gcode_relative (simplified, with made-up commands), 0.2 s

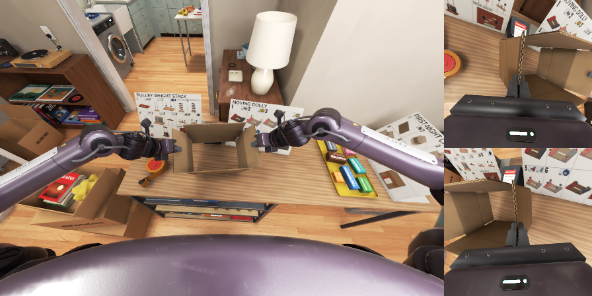R 514 -141 301, 41 41 -81, 26 -91 -33, 3. L 488 187 300, 50 -38 -78, -7 -92 39, 3. Base. Head 0 54. Camera 126 0 811, 59 0 -81, 0 -100 0

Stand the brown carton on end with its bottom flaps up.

T1 G91 G1 X33.6 Y8.3 Z-3.3 A-0.9 B10.5 C2.8 S1.1
T2 G91 G1 X16.9 Y6.1 Z-2.4 A-0.6 B10.5 C3.2 S0.0
